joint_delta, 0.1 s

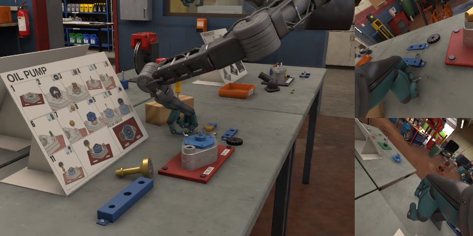R joints -1 72 28 126 72 -89 25, 441 -417 388, 1 -1 -100, 100 2 1, 13, tips 17 27 107, 17 67 108, 6 43 74, -10 41 66. L joints 53 42 -79 70 98 -91 -128, 448 272 -4, 0 1 -100, 89 45 1, 1, tips 17 -34 106, 19 -57 107, 6 -43 72, -10 -41 64. Torso joints 429. Base. Camera 397 1468 417, 6 -96 -29, -100 -6 1

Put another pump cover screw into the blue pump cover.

L501503501505501498503499t500497500i500502500m500500497r500500497
